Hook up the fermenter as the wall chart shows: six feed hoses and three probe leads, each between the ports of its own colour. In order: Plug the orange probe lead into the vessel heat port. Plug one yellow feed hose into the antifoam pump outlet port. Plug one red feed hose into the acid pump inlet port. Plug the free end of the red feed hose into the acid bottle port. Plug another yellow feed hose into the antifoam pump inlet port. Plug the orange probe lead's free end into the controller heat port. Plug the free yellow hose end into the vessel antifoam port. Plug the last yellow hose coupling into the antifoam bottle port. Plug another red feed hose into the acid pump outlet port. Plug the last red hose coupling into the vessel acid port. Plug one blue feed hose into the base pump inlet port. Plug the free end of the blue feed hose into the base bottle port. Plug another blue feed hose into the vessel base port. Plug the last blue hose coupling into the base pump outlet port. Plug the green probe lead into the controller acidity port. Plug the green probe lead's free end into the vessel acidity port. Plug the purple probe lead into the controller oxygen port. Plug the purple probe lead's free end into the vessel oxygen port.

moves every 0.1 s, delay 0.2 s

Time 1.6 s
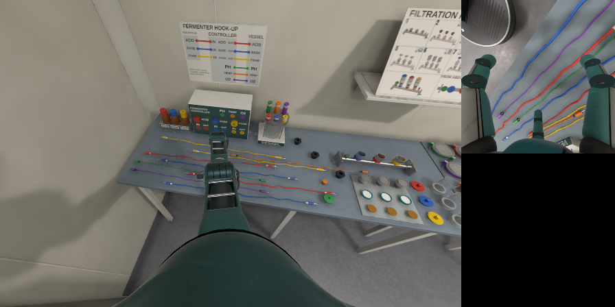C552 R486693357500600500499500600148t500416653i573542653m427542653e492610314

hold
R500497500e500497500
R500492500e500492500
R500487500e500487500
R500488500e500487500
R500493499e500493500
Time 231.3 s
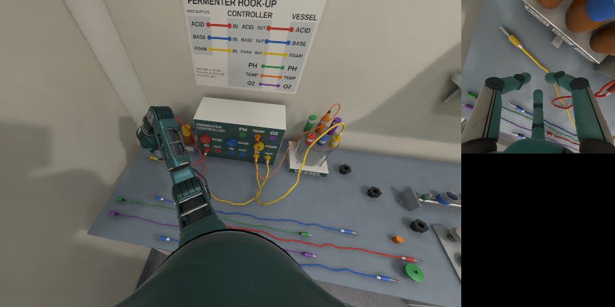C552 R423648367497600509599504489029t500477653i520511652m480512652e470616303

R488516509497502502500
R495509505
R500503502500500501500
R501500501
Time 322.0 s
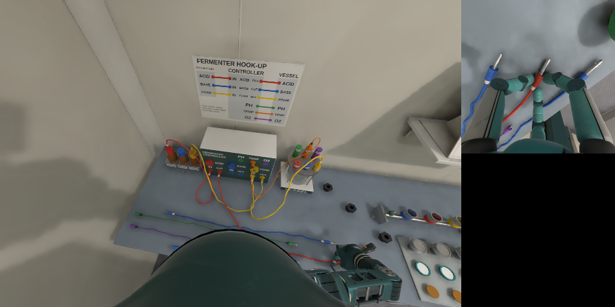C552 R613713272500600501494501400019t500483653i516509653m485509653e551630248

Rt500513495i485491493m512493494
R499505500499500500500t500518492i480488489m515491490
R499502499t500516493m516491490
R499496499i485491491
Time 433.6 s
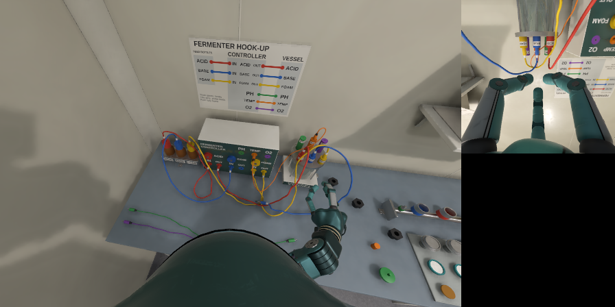C552 R580639320518506598418447519020t500482652i516509652m484509652e497648243

R492508499502509516500
R492508499503509516500
R492508499503510516500
R492508499502510515500
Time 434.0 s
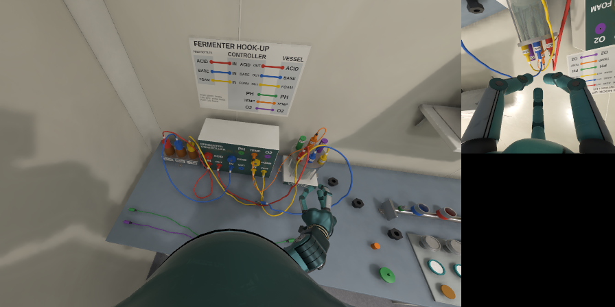C552 R577643320530509595436428526021t500481653i517510652m484509652e493647240

R492509499502509515500
R493509499502509515500
R493509499502510515500
R492509499502511515500
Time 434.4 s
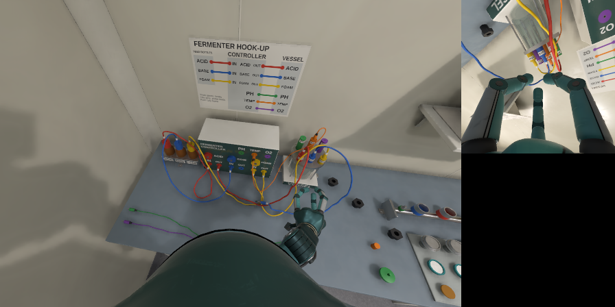C552 R573647319541513590459414531021t500481653i517510652m484509652e491647238

R491509500502510515500
R491509500502510515500
R492509500502511515500
R492509501502511515500
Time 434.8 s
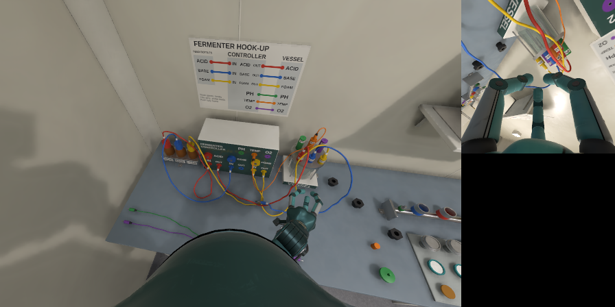C552 R571651318550520584482407533021t500481653i517510652m484509652e491647237

R492509501502511515500
R491509501502511514500
R490508502502511514500
R490508502501511515500
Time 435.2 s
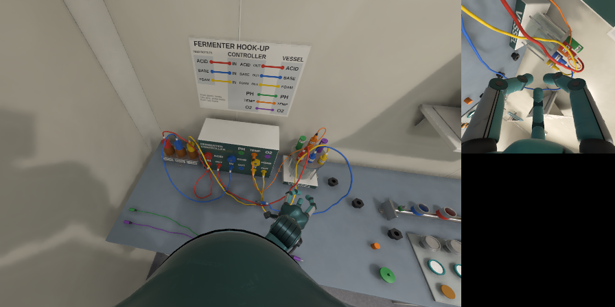C552 R567655318558530576509405530021t500481653i517510652m484509652e493647237

R490508502501511515500
R490508503501511514500
R489507504501511514500
R489507504501511514500
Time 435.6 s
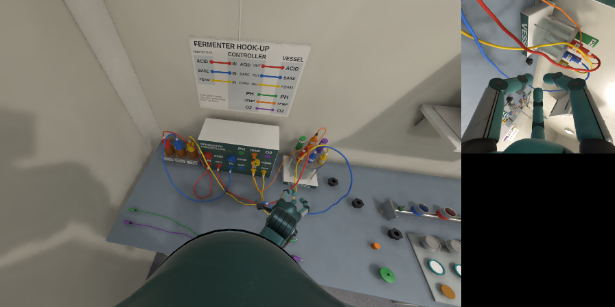C552 R562660319563543565538410523021t500481653i517510652m484509652e495648239

R490507504501511514500
R489507504501512515500
R489507504501512515500
R490507505501511514500
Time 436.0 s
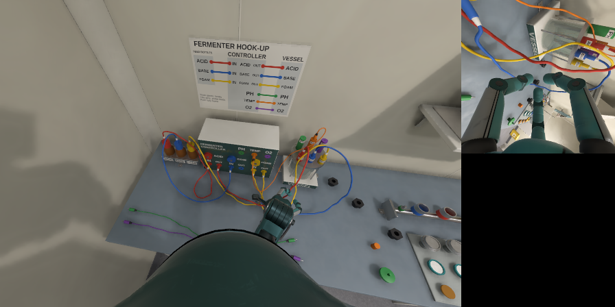C552 R558663320563555554559420513021t500481653i517510652m484509652e499648243

R491507505500511514500
R491507505500512515500
R491506506500512514500
R492507505499511514500
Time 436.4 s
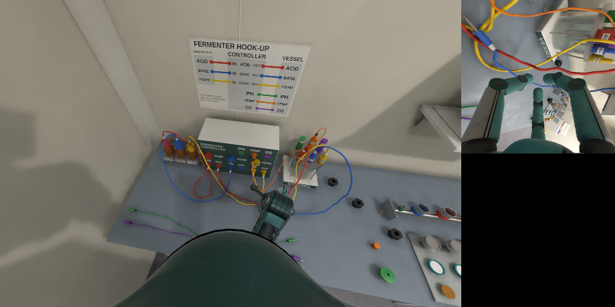C552 R553666321559567545574433502021t500481653i517510652m484509652e502648248

R493507505499511514500
R494507505498511515500
R495508504498511515500
R496509504498511514500
